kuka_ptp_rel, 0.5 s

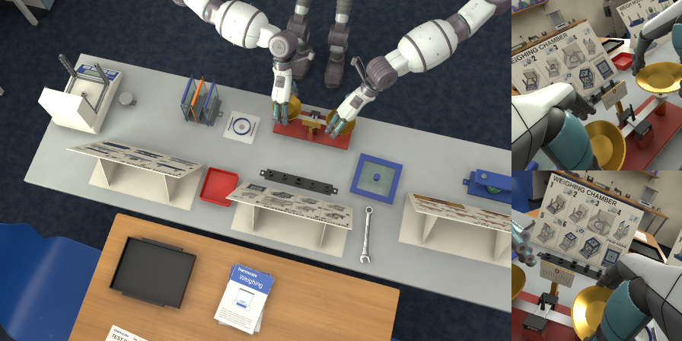R joints 104 33 -87 109 42 -75 89, 749 31 152, 3 19 -98, 100 -9 1, 98, tips 23 0 154, 29 120 155, 6 117 154. L joints 119 61 -105 108 73 -40 40, 739 224 147, -6 -20 -98, -95 32 -1, 119, tips 22 14 152, 30 -130 154, 5 -130 154. Torso joints 440. Base. Camera 1622 269 1933, -32 -15 -94, -28 96 -6

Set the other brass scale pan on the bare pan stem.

R: PTP_REL {A1 -1.08, A2 0.54, A3 0.45, A4 0.45, A5 -0.58, A6 1.45, A7 0.89}
R: GRIP(83.0)
R: SET_thumb({thumb_x -1.7, thumb_y 0.0, thumb_z -0.1})
